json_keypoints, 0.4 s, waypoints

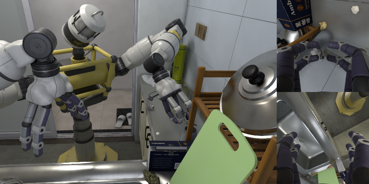R 614 -308 192, 0 0 -100, -45 90 0, 202, tips 29 -117 235, 29 116 235, -29 116 235, -29 -116 235. L 797 245 108, 68 7 -73, -68 44 -59, 30, tips 29 28 210, 29 -28 211, -29 -28 210, -29 28 210. Camera 1271 -436 678, -69 55 -46, 61 79 3
{"right": {"points": [614.2, -307.6, 312.0, 663.5, -406.8, 191.9, 564.7, -208.3, 192.0], "thumb": [29.5, -116.6, 234.6], "index": [29.5, 116.4, 234.7], "middle": [-29.5, 116.4, 234.7], "ring": [-29.5, -116.4, 234.7]}, "left": {"points": [715.1, 236.5, 195.7, 780.2, 256.1, 93.7, 813.9, 234.3, 123.2], "thumb": [29.5, 27.8, 210.4], "index": [29.5, -27.7, 210.8], "middle": [-29.5, -27.6, 210.4], "ring": [-29.5, 28.0, 210.4]}}

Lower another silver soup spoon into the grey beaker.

{"right": {"points": [614.2, -307.9, 311.9, 663.5, -407.1, 191.9, 564.7, -208.7, 192.0], "index": [29.5, 116.3, 234.7], "middle": [-29.5, 116.3, 234.7], "ring": [-29.5, -116.3, 234.7]}, "left": {"points": [685.4, 231.2, 241.2, 742.2, 256.1, 131.9, 792.3, 223.6, 175.7], "thumb": [29.5, 39.6, 217.4], "index": [29.5, -40.6, 217.8], "middle": [-29.5, -40.4, 217.4], "ring": [-29.5, 39.9, 217.4]}}
